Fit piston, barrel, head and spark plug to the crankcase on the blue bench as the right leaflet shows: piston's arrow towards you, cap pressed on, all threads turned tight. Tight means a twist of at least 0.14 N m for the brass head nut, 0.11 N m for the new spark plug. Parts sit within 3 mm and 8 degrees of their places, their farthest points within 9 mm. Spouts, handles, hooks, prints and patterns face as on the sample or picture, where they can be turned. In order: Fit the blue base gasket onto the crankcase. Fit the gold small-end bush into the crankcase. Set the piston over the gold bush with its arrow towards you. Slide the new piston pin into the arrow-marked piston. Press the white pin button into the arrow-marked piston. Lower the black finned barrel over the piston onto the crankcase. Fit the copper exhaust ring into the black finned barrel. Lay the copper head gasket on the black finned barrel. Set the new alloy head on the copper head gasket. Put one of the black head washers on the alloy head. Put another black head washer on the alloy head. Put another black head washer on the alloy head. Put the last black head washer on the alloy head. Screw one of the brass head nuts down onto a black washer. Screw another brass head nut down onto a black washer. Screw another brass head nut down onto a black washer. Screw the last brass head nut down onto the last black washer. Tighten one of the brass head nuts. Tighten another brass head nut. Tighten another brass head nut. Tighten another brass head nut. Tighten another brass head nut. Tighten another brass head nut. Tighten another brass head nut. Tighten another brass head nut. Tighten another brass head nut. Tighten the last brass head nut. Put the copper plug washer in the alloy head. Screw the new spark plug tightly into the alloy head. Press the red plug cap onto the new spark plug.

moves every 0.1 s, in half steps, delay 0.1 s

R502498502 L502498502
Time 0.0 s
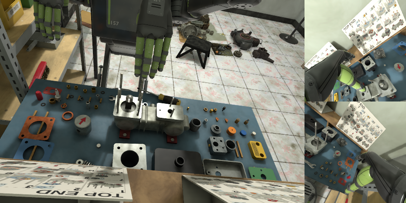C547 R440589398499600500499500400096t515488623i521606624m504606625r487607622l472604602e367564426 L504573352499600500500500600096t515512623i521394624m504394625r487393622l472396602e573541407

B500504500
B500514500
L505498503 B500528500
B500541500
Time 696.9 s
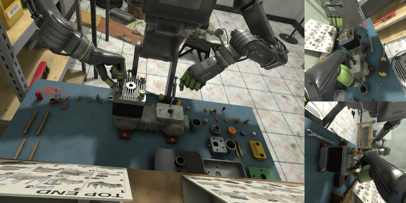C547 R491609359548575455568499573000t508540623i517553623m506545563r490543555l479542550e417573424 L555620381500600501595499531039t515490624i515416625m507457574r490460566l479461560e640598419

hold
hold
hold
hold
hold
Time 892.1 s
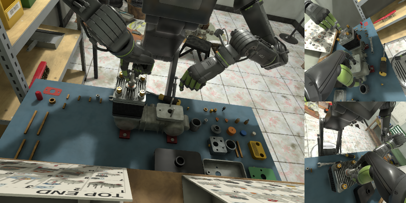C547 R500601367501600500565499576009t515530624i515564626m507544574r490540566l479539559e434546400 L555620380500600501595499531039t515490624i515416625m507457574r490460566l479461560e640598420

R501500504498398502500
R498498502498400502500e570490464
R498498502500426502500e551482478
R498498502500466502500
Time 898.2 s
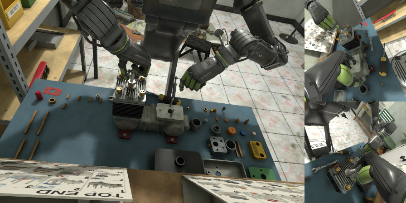C547 R500601367501600500579499562009t515530624i515564626m506544574r490540566l478539559e434548401 L555620380500600501595499531039t515490624i515416625m507457574r490460566l479461560e640598419

R501498504498398502500
R501498504498398502500
R500500502500398502500e572488463
R498498502500426502500e553470477
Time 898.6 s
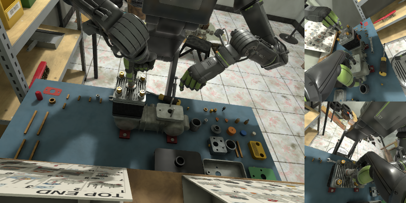C547 R501601367501600500513500599009t515530624i515564626m506544574r490540566l478539559e450547391 L556620380500600501595499531039t515490624i515416625m507457574r490460566l479461560e640598420

R498496502498468502500
R498498502498492500500
hold
Ri500497499
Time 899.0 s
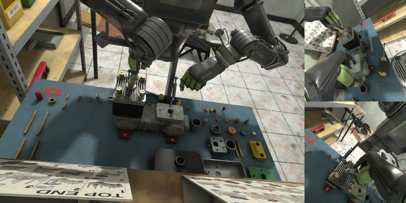C547 R501601367500600500489500599009t515530624i515564626m506544574r490540566l478539559e452544390 L556620380500600501595500531039t515490624i515416625m507457574r490460566l479461560e640598420

Rt500504501i501493500
Rt500504500i501494500
Rt500505500i501495500
R498498502t500505500i500499500
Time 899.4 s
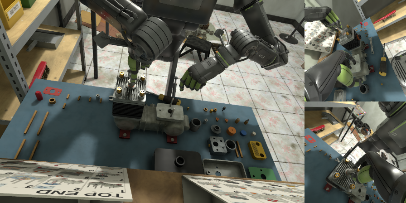C547 R501601367500600500489500599003t515533624i516559626m506544574r490540566l478539559e453544390 L556620380500600501595499531039t515490624i515416625m507457574r490460566l479461560e640598420

Rt500505500
Rt500501499i500496499
Rt501509496i502487495m500500499r500500499l500500499
Rt502518493i504478491m500500497r500500497l501500497
R498498502500526500500t503523491i505474489
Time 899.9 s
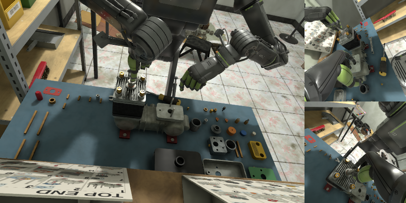C547 R501601367500600500489500599000t515536624i516557626m506544573r490540565l478539559e452544390 L556620380500600501595500531039t515490624i515416625m507457574r490460566l479461560e640598420

R498498500500568500500i504476489m500500497r500500497l501501497e463502518
R498498500500594500500m500500497r500500497
R496498501500602498500m500500497r500500497l500500498
R498498500500602498500t506522491m500500497r500500497l500500498e428498547
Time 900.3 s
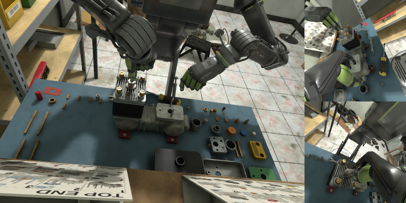C547 R501601367500600500539500592000t511537624i518556625m506544569r490540561l479540555e441545396 L556620380500600501595500531039t515490624i515416625m507457574r490460566l479461560e640598420

R498498500500604500500
R498498500500604500500t510522491m500500497r500501497l500501498
R498498500498602498500e432488566
R498498500498600498500t511522491m500500497l500501498
